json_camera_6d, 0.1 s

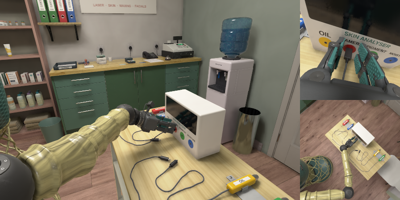R 89 120 786, 84 26 48, 38 34 -86, 35. Camera 483, -3 -93 -37
{"arm": {"position": [0.089, 0.120, 0.786], "rotation": [0.384, -0.905, -0.182, 0.383, 0.335, -0.861], "gripper": 0.035}}

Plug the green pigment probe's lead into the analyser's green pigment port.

{"arm": {"position": [0.082, 0.113, 0.778], "rotation": [0.382, -0.906, -0.182, 0.384, 0.335, -0.861], "gripper": 0.035}}
